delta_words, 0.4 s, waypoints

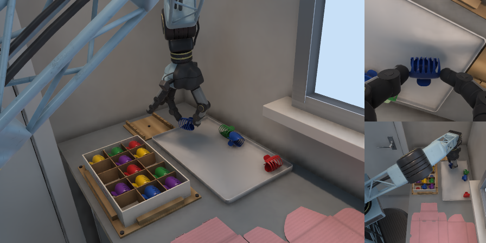R -20 425 862, 0 100 3, -81 -2 59, 44, tips 0 -36 176, 30 120 162, 0 31 178, -30 123 159. Base. Camera 527, -4 46 89, 100 8 0

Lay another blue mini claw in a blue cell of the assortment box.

R left 19 near 26 cw 38 tipright 1 close 3t500501500i500503497m500498500r500500500
